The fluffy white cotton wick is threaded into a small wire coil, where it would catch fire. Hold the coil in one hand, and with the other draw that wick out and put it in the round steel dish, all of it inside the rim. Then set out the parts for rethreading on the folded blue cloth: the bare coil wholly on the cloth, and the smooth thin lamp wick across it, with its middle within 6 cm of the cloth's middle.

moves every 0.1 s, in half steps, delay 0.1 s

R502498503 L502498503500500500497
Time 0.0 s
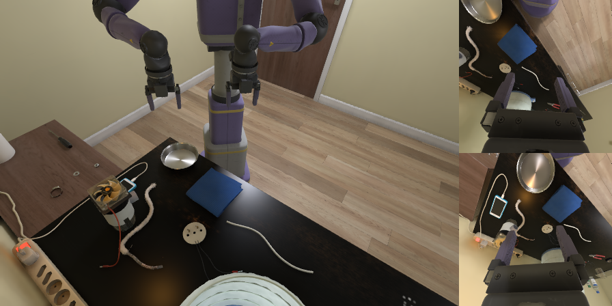C547 R453611399500600500599500516068e414557439 L510606400500600500599500516068e557561430

R501490497501494502500 L508492502500502500500
R499478487505486504500 L520482502500506500494
R496458470511472507500 L538464501500512500500
R494438453518456511497 L557446499500516500500
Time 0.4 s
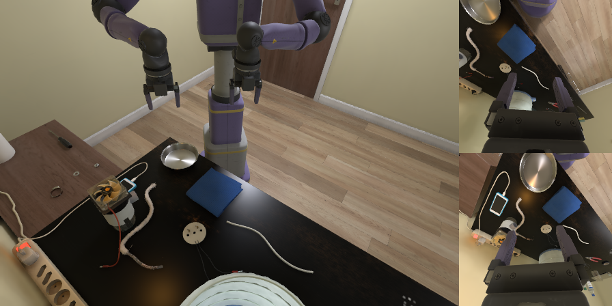C547 R452609397499600502598501521068e415556437 L511605400500600500599500514062e559560430

R491424441521446516500e532474416 L571434498500520500500
R490416434522442517500e535454408 L578426499500524500500e564446500
R491436452516456512500e521444428 L558444501500518500500e550448499
R496470481506480506500e500448461 L525474504500508500497
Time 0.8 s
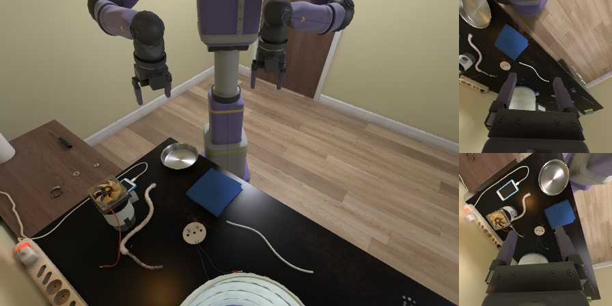C547 R450592383484598515580504560065e421550421 L527589399500600499600500497062e572552431

Re492454479
Re493458483
Re495460484
Re500462484
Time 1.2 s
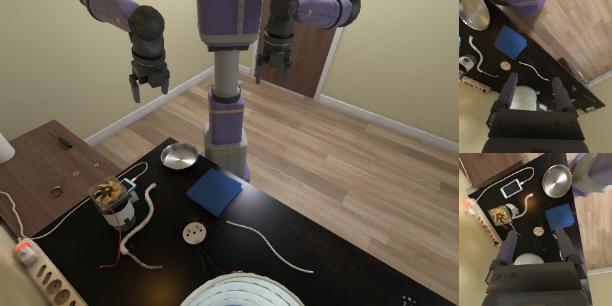C547 R450590382481597515577505564065e419540415 L528588399500600500600500495059e574548431

Re501462486
Re504460484
R502496503502500499500e505462485
R500496504e506464487 L502498503
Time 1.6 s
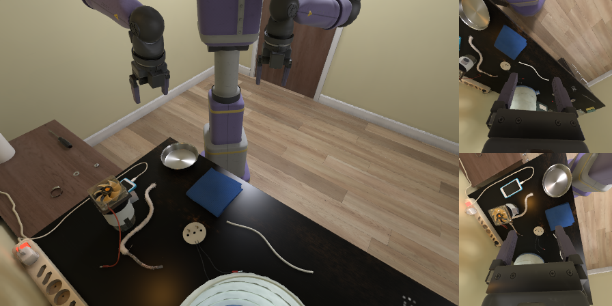C547 R450590382482597515577505564065e419531412 L528588399500600500600500495059e574548431

R499490498503494501500e513464483 L509492504500502500497
R494458469509472508500e533466469 L538464501500512500500
R489426442518450515500e554460457 L566436499500520500500e545446511
R490412432518442519500e563458457 L580424498500522500500e551434517
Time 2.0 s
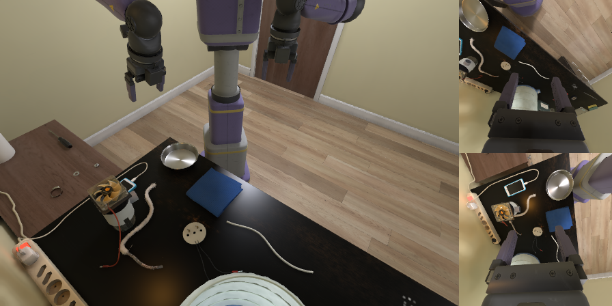C547 R448584377476595518567503574065e421523409 L533582399500600500599500489056e577546432

R491410429514440524497e565462465 L582422499500524500495e545436522
R487410429509438527500e564466470 L579422501502526499500e536440523
R486410427504438528500e560466477 L577422502502524499497e530442524
R485410426503438529500e561466481 L577422502500524500500e529446530
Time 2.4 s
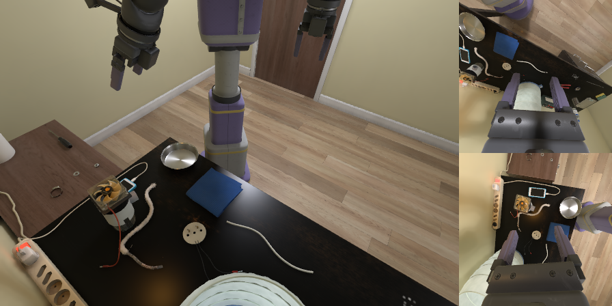C547 R446567362455589512532503595062e434514401 L549568398500600500596500473051e588532437

R485412426501438530500 L576422500499524498497e518450524
R487414426501440530500 L576422500499524498500e514450520
R491426436501448525497 L569430499500522500500
R494458466500470516497e524496498 L539458500500514500500e503458510
